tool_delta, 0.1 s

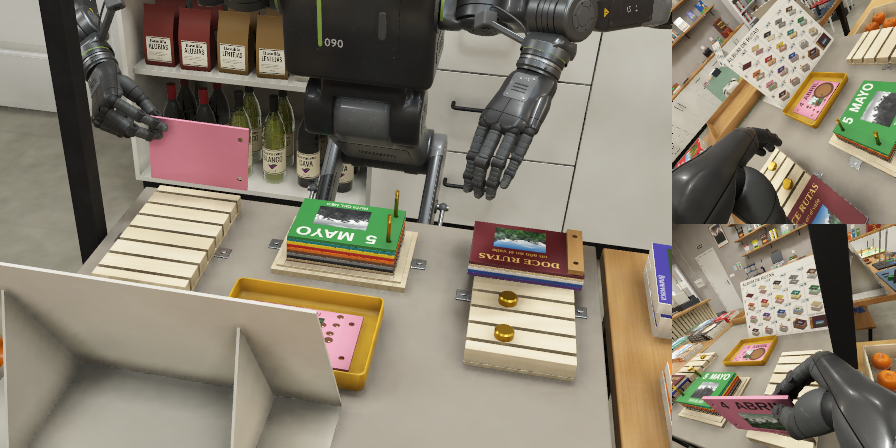R -263 596 1200, 81 56 -17, -22 1 -98, 0, tips 15 40 123, 24 52 126, 7 53 125, -10 43 56, -22 42 50. L 232 558 1018, 0 100 0, 61 0 79, 96, tips 15 17 121, 21 -110 122, 4 -110 123, -13 -111 119, -27 -107 101. Camera 1531, 1 54 84, 100 -2 0

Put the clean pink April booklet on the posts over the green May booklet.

R540507518506500509500t507540475i494477487m498480488r500500500l501500500 L500500500t500500500m500500500r500500500l499497498
